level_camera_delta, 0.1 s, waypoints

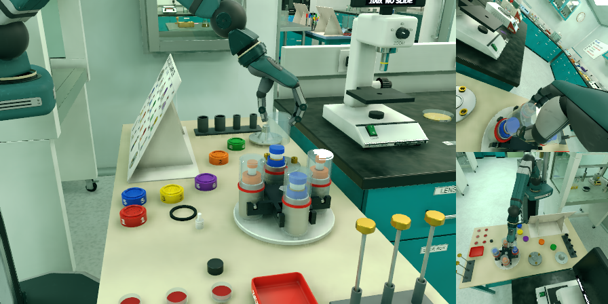R 115 275 858, 0 100 0, 97 0 -25, 46, tips 15 16 124, 21 77 125, 4 78 125. Base. Camera 485, 0 39 92, 100 0 0

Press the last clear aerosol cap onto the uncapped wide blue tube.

R499507499500500500486t502526494i499483496m501490497 B500500500
